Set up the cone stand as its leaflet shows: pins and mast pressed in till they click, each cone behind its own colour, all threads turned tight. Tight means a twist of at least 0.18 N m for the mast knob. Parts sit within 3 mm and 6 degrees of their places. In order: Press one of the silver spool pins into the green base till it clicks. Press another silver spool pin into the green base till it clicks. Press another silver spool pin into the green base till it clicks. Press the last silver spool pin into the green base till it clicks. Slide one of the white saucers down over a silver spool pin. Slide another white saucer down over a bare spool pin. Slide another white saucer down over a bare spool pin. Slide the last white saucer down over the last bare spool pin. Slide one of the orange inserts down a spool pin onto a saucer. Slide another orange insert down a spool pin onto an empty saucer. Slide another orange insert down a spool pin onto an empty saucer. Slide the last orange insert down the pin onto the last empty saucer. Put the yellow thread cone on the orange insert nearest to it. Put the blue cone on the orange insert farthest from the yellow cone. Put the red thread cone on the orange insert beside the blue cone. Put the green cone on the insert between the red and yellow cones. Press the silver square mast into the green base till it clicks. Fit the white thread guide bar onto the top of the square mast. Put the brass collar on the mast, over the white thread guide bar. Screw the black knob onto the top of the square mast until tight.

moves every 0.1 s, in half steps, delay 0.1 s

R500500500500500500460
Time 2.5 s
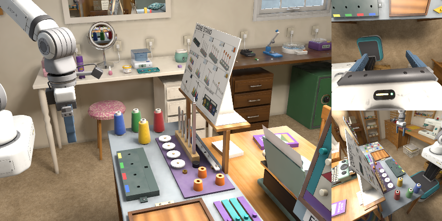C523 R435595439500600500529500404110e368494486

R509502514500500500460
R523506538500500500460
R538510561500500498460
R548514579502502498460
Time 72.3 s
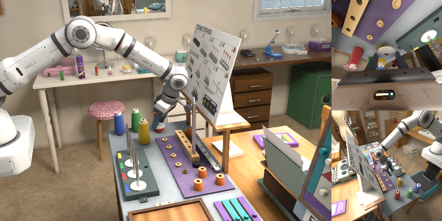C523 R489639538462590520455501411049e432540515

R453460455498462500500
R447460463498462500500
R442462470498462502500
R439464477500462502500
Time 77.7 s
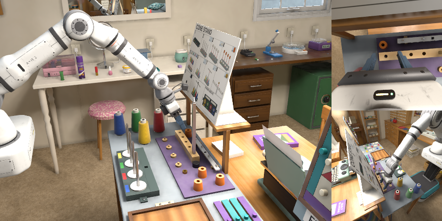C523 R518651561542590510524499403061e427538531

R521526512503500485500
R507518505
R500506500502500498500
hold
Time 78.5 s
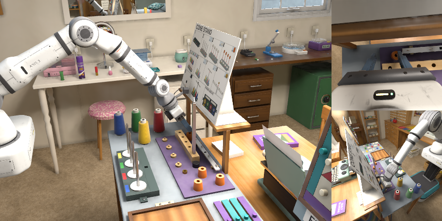C523 R524655564552584513524500403061e429544533

R506496462504512501500
R505504474502510502500
R501506487
hold
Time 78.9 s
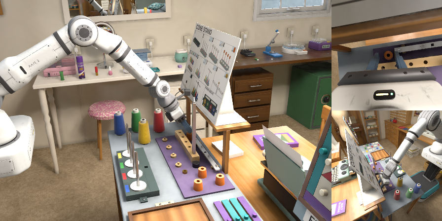C523 R525655558553584511516502401044e430543530

hold
hold
R502508500496500509500
R502516500494500520500
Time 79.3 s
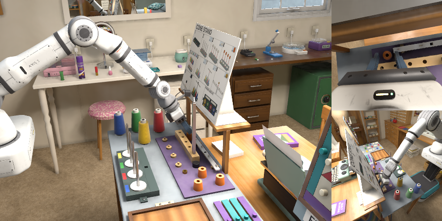C523 R525655557552585510516502401044e430543530

R500522500493500526500
R498520500493500526500
R498518500495500526500
R500516500495500522500
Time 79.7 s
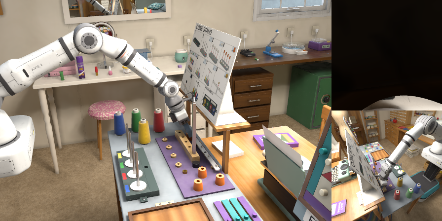C523 R525660557536593506515500401044e433549531

R500510500497500513500
hold
hold
hold
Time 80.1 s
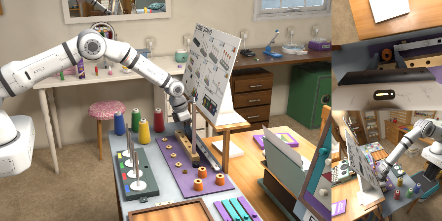C523 R525662557528596504515500401044e435555531

R500500500500500500480
hold
hold
hold
hold
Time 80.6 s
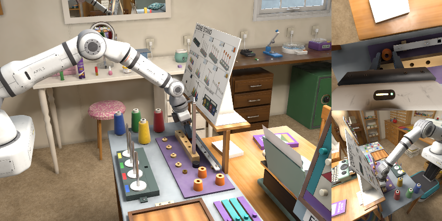C523 R525662557528596504515500401029e435555531

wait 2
R500496500
R500490500500500498500
R500482500503500485500
R500476500508500470500
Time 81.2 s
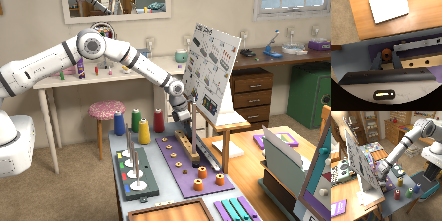C523 R525660557529595504515500401029e435554531

R500474498508500463500
R500474498509500465500
R499468496507500478500
R497456488
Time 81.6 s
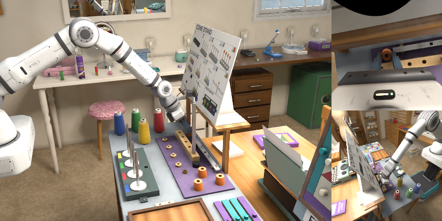C523 R525655557552585510515502401029e430544530

R497456468
R495466452
R482472445
R463470445
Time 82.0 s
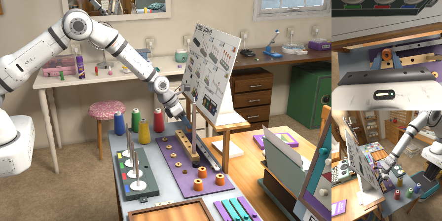C523 R524647549553584510515503401029e427536526

R440464450497498507500
R424460453495496515500
R415456459494494520500
R410456465494494520500
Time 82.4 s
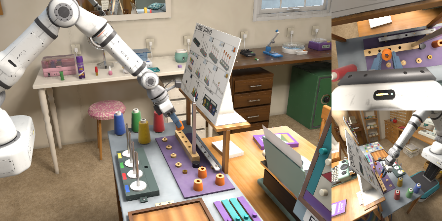C523 R510639538548587510517502401029e420524519

R409456469494494520500
R408458471494494520500
R408458471494494520500
R407458469494494520500
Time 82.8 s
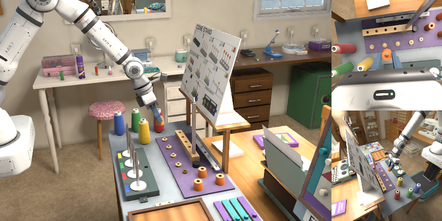C523 R490630532535593508521500402029e407512515

R407458469497496515500
R408464471
R414476474498500502500
R430488479
